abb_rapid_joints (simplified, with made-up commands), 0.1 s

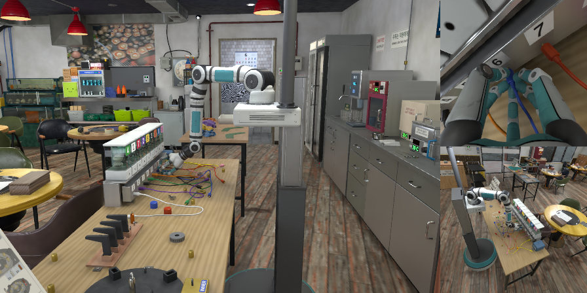R joints 33 78 97 143 49 3, 618 -226 867, 80 2 -60, -60 -2 -80, 11, tips 0 -25 147, 13 -6 144, 6 6 141, -6 6 142, -13 -6 144. Torso joints 919. Base. Camera 51 1639 1418, 12 -97 -21, -99 -12 -1
MoveAbsJ [33.0,78.4,97.0,143.5,49.4,3.2], v10, fine, tool0;
g_MoveTo 11.5;
Set_thumb [0.0,-24.6,146.9];
Set_index [12.9,-5.7,144.0];
Set_middle [5.7,5.8,141.2];
Set_ring [-6.1,6.0,141.6];
Set_little [-13.3,-5.7,143.9];
Set_torso [918.8];
Set_base [0.0,0.0,0.0];

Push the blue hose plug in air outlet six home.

MoveAbsJ [32.3,78.6,95.8,143.7,48.6,3.9], v50, fine, tool0;
g_MoveTo 8.5;
Set_thumb [0.0,-24.7,147.0];
Set_index [-2.9,1.4,132.9];
Set_middle [-4.9,-4.6,130.6];
Set_ring [3.6,-4.6,132.1];
Set_little [3.5,1.5,132.2];
Set_base [-0.2,0.0,0.0];
